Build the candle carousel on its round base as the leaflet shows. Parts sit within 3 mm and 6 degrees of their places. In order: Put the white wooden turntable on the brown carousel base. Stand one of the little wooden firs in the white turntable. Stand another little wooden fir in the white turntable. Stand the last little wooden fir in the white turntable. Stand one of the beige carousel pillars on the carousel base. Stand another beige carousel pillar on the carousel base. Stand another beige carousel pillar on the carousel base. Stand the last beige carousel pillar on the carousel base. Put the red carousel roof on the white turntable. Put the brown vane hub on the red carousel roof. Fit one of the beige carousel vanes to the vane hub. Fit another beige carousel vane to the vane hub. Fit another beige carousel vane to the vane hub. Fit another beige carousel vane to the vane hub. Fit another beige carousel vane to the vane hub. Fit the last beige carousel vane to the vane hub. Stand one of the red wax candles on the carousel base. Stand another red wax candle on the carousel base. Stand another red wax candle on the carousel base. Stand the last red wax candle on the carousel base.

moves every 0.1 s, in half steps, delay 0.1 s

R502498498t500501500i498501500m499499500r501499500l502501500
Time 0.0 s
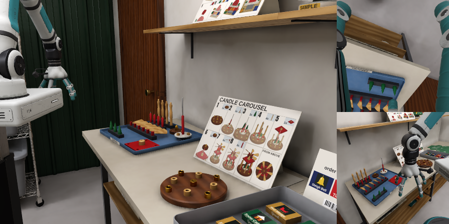C513 R364562622500600500510500600158t500410647i585472647m553573647r447573647l415472647e361434544

Rt500503500i495502501m497495501r503495501l505502501
Rt500526507i484505505m490486505r510486505l516505505
Rt500527507i484505505m490486505r510486505l516505505
Rt500524505i484505504m490486504r510486504l516505504
Rt500512501i483505503m490486503r510486503l517505503
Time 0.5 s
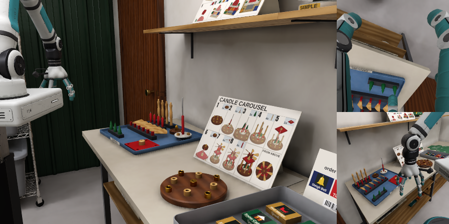C513 R364562622500600500510500600127t500434653i571477651m544560651r456560651l429477651e361434544

Rt500507500i483505502m490486502r510486502l517505502
Rt500506499i483506501m491488501r509488501l517506501
Rt500506499i483506500m494492500r506492500l517506500
Rt500508498i484506499m496495499r504495499l516506499
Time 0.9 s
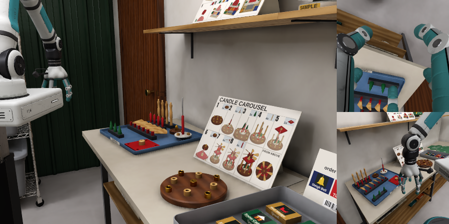C513 R364562622500600500510500600095t500445653i552483653m533545653r467545653l448483653e361434544

Rt500509497i484505498m497496499r503496499l516505498
Rt500509496i484505497m498497498r502497498l516505497
Rt500509495i487504496m498497498r502497498l513504496
Rt500507496i490503496m498497498r502497498l510503496
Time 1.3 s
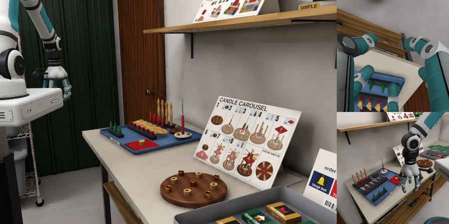C513 R364562622500600500510500600079t500456649i533489651m529540652r471540652l467489651e361434544

Rt500504498i493502497m497496498r503496498l507502497
Ri496501498m497496498r503496498l504501498
R499498496m497496498r503496498
Rm497496497r503496497
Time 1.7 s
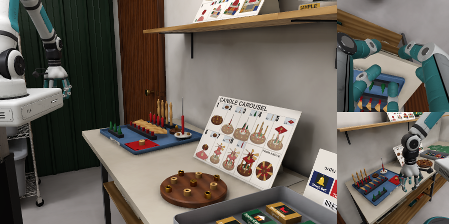C513 R364562622500600500510500600068t500461646i524492647m526535649r474535649l476492647e361434544

R501498496m497496498r503496498
hold
hold
R550510499508504497500
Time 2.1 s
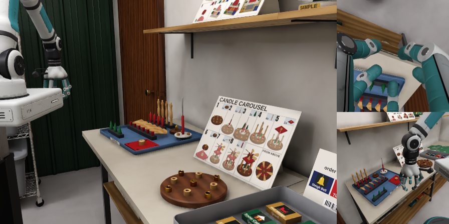C513 R364562622500600500510500600062t500461646i524492647m523531647r477531647l476492647e361434543

R599522501513506494500
R619526500515508494500
R619528500515508494500
R619528502515508492500
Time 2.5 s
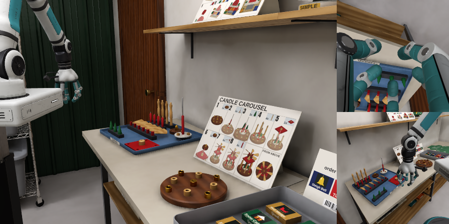C513 R384567623504600509514491599061t500461646i524492647m523531647r477531647l476492647e368435545

R617528502515508492500
R617526502517508494500
R619526500517510494500
R619528500515510492500
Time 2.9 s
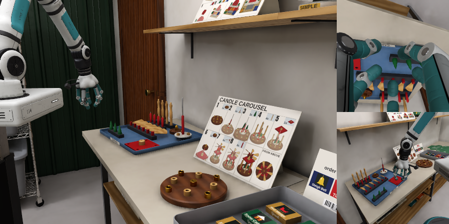C513 R410573624508598520520479596061t500461646i524492647m523531647r477531647l476492647e377438548

R617528502515508492500
R617528502517508494500
R617528500517508494500
R619526500517508494500
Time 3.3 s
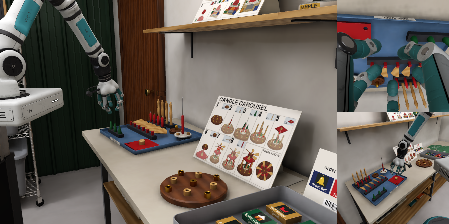C513 R436580625514594530525467591061t500461646i524492647m523531647r477531647l476492647e390444552

R617526500517508494500
R617528500515508494500
R615528501515508494500
R615528501518508496500
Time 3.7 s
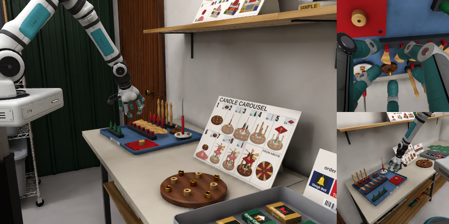C513 R462586626519590540528456585061t500461646i524492647m523531647r477531647l476492647e405453554

R615526501518508496500
R615526503518508496500
R613526503518506496500
R613526503518506496500
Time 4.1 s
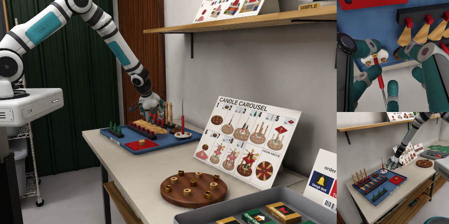C513 R488592627524583550532445577061t500461646i524492647m523531647r477531647l476492647e419466554

R610524507518506496500
R589516528514506496500
R560506544
R527500535
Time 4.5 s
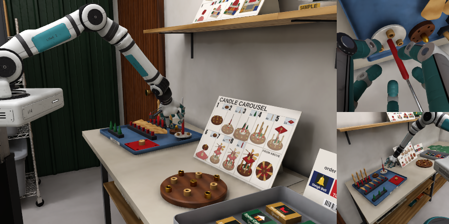C513 R510597631527577557534437570061t500461646i524492647m523531647r477531647l476492647e429481556

R506496511502500500500
R498496498
hold
hold
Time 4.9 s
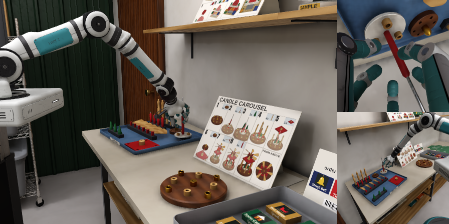C513 R512597634527577558534436569061t500461646i524492647m523531647r477531647l476492647e429483556

hold
R496496501
R494496501
hold
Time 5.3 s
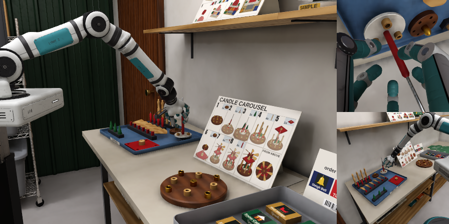C513 R512597634528577558534436569061t500461646i524492647m523531647r477531647l476492647e429482556

hold
R498496498
hold
R503496510
R514494528500498498500
R519494540
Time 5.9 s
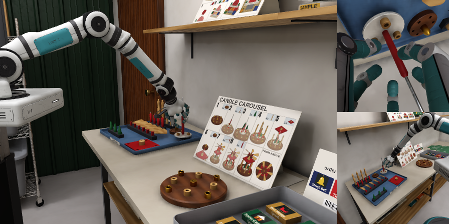C513 R513597636528577558533436569061t500461646i524492647m523531647r477531647l476492647e429485557

R519496538502498500500
R512496527
R502496512
hold
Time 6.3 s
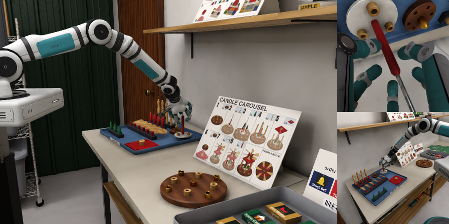C513 R517597644527577559532436569061t500461646i524492647m523531647r477531647l476492647e430490560

hold
hold
hold
R499498496
hold
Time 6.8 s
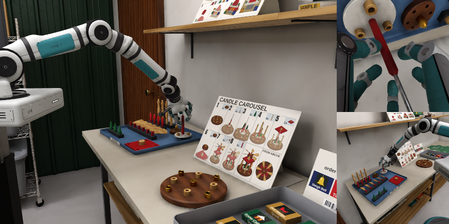C513 R517597644527576559532435569061t500461646i524492647m523531647r477531647l476492647e430490560

R497498496
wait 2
Ri496501500l504501500
hold
Ri496501500l504501500
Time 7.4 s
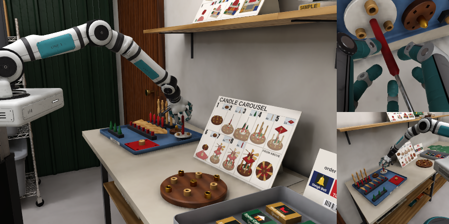C513 R517597644527576559532435569061t500461646i522493647m523531647r477531647l478493647e430490560

Ri496502500l504502500
Ri496502500l504502500
Ri496502500l504502500
Ri495502499l505502499
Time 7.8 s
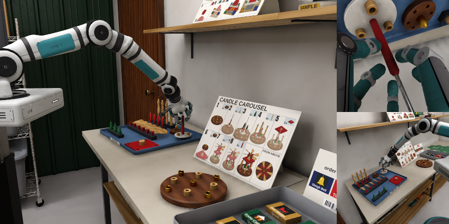C513 R517597644527576559532435569061t500461646i517495647m523531647r477531647l483495647e430490560

Ri494502498l506502498
Ri494502497l506502497
Ri493502497l506502497
Ri493502497l507502497
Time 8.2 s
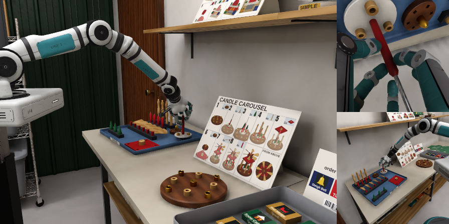C513 R517597644527576559532435569061t500461646i513496646m523531647r477531647l487496646e430490560

hold
Ri494501497l506501497
R497490496
R497482496
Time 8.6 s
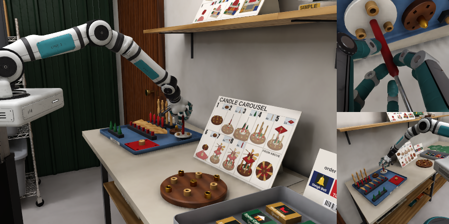C513 R517596644527576559532435569061t500461646i513497646m523531647r477531647l487497646e430490560

R497472496
R497462490
R495458462500502500500
R492462426
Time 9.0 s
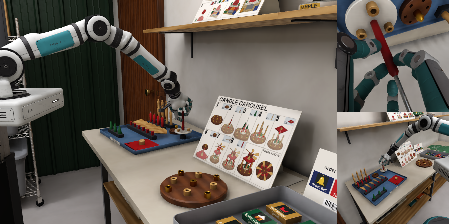C513 R517589640527576558532435569061t500461646i513497646m523531647r477531647l487497646e429483557

R490474398500502500500
R490486382
R489494376498502500500
R488496379498504500500
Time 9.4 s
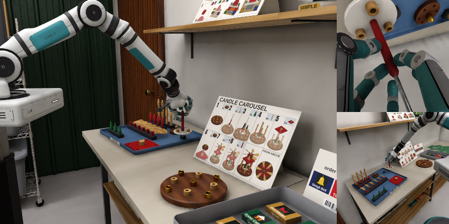C513 R515586616529576558533435569061t500461646i513497646m523531647r477531647l487497646e428471546

R488496379
R488494379500502502500
R490494378500504502500
R490494378
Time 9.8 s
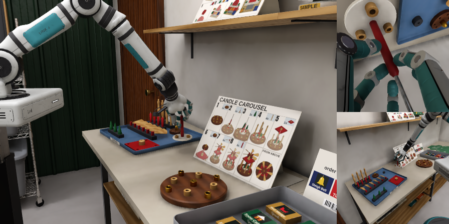C513 R513585590530576557536436568061t500461646i513497646m523531647r477531647l487497646e427463533

R488494379498502500500
R488494379498504500500
R490494378500504500500
R490494378
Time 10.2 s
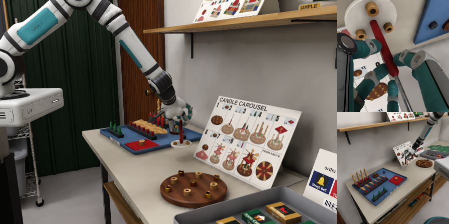C513 R511584563531577556537436567061t500461646i513497646m523531647r477531647l487497646e426458520

R488494379500502500500
R490494380500504500500
R490494380
R490494378498504500500
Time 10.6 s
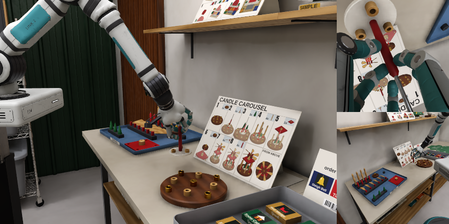C513 R509583537532576556538435566061t500461646i513497646m523531647r477531647l487497646e425456507

R490494378
R490494378500502500500
R490494378500504502500
R490496378
